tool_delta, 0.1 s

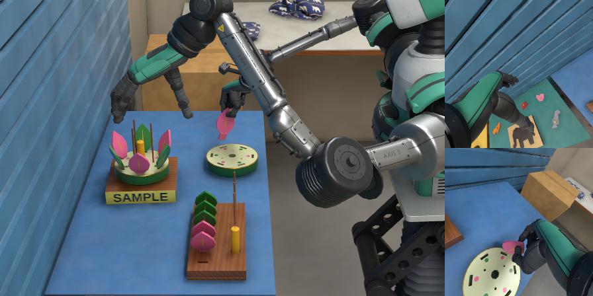R 1 903 1912, -20 97 -15, -41 6 91, 0, tips 19 37 106, 19 52 108, 6 45 63, -10 43 56, -22 42 51. L -127 525 1139, -1 100 0, 100 1 -3, 96, tips 15 12 123, 21 -106 124, 4 -106 125, -13 -107 122, -28 -104 102. Base. Camera 1831, -1 47 89, 100 1 0

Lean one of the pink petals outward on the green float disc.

R497500508505502488500t501516491i504485488m500500500r500500500l500500500 L500500500 B500500500
